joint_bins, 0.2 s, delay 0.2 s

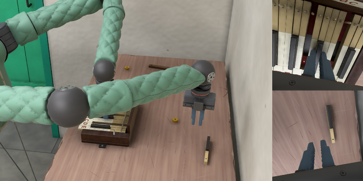R joints 105 20 -108 69 -72 84 -40, 960 -66 143, 0 0 -100, 100 -8 0, 15. L joints 110 34 -112 125 -83 72 86, 594 42 60, 0 0 -100, -1 -100 0, 10. Torso joints 545. Base. Camera 892 -1284 1024, -11 84 -53, 99 13 1

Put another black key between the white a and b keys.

128 128 128 128 128 128 128 34 128 128 128 128 128 128 128 58 128 128 128 128
